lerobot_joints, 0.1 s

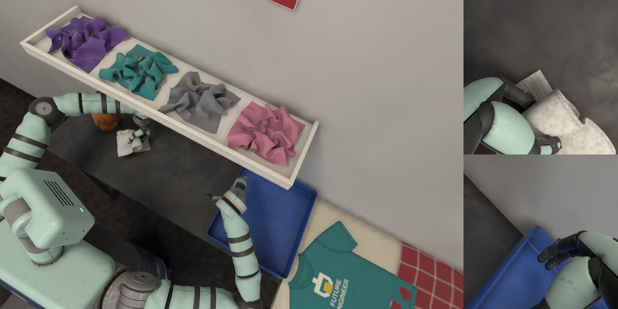R joints 46 81 -2 120 95 -99 72, 556 -338 907, 9 1 -100, 100 0 9, 68, tips 12 -1 105, 18 79 105, 3 79 105. L joints 123 42 -103 70 159 -115 57, 549 127 854, -73 39 -56, -50 26 83, 13, tips 13 -25 104, 18 -50 105, 4 -51 105. Torso joints 99. Base. Camera 238 -366 1776, 45 11 -89, 45 -88 12
{"right_j1.pos": 45.5, "right_j2.pos": 80.9, "right_j3.pos": -1.8, "right_j4.pos": 119.7, "right_j5.pos": 95.4, "right_j6.pos": -98.6, "right_j7.pos": 72.3, "right_grip.pos": 84, "right_thumb_x.pos": 12.2, "right_thumb_y.pos": -1.0, "right_thumb_z.pos": 104.6, "right_index_x.pos": 17.8, "right_index_y.pos": 79.3, "right_index_z.pos": 105.4, "right_middle_x.pos": 3.1, "right_middle_y.pos": 79.3, "right_middle_z.pos": 105.3, "left_j1.pos": 122.8, "left_j2.pos": 42.2, "left_j3.pos": -102.7, "left_j4.pos": 69.9, "left_j5.pos": 159.1, "left_j6.pos": -115.1, "left_j7.pos": 57.0, "left_grip.pos": 16, "left_thumb_x.pos": 12.5, "left_thumb_y.pos": -24.8, "left_thumb_z.pos": 103.6, "left_index_x.pos": 17.9, "left_index_y.pos": -49.7, "left_index_z.pos": 105.1, "left_middle_x.pos": 3.6, "left_middle_y.pos": -50.9, "left_middle_z.pos": 104.7, "t1.pos": 99.2, "forward.pos": 0.0, "left.pos": 0.0, "turn_left.pos": 0.0}

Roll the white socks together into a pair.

{"right_j1.pos": 45.6, "right_j2.pos": 81.0, "right_j3.pos": -1.9, "right_j4.pos": 119.8, "right_j5.pos": 95.4, "right_j6.pos": -98.6, "right_j7.pos": 72.4, "right_grip.pos": 84, "right_thumb_x.pos": 12.3, "right_thumb_y.pos": -1.0, "right_thumb_z.pos": 104.6, "right_index_x.pos": 17.8, "right_index_y.pos": 79.5, "right_index_z.pos": 105.4, "right_middle_x.pos": 3.1, "right_middle_y.pos": 79.6, "right_middle_z.pos": 105.3, "left_j1.pos": 122.7, "left_j2.pos": 44.8, "left_j3.pos": -101.3, "left_j4.pos": 74.0, "left_j5.pos": 155.2, "left_j6.pos": -111.0, "left_j7.pos": 56.7, "left_grip.pos": 0, "left_thumb_x.pos": 12.7, "left_thumb_y.pos": -28.5, "left_thumb_z.pos": 102.7, "left_index_x.pos": 17.8, "left_index_y.pos": -47.8, "left_index_z.pos": 104.6, "left_middle_x.pos": 3.7, "left_middle_y.pos": -49.6, "left_middle_z.pos": 104.2, "t1.pos": 99.2, "forward.pos": -0.1, "left.pos": 0.0, "turn_left.pos": 0.0}
